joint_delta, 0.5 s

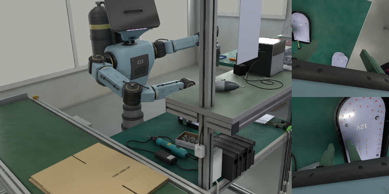R joints 73 7 -84 81 72 -91 72, 449 24 27, 1 0 -100, 0 100 0, 33. L joints 103 63 -80 112 -76 107 -129, 385 311 261, 0 0 -100, 0 100 0, 110. Torso joints 189. Camera 1455 -1143 772, -70 61 -36, 67 74 -5

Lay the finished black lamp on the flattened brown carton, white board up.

R500500500500500500500467
